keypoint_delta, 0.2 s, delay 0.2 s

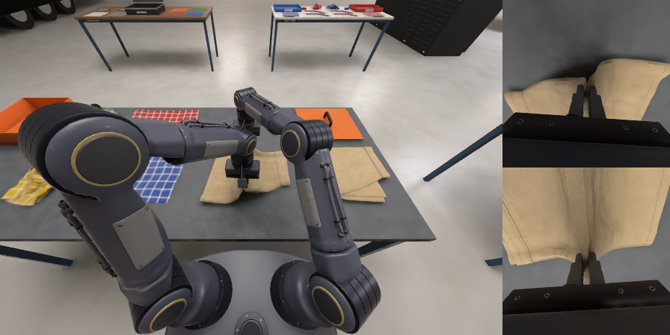R -19 544 557, 0 100 0, -100 0 7, 8. L -27 542 340, 0 100 0, -100 0 6, 7. Base. Head 0 52. Camera 1459, 0 79 61, 100 0 0

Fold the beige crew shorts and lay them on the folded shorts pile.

R510454490495501497504501500 L491454491503501501493501498 B500500500
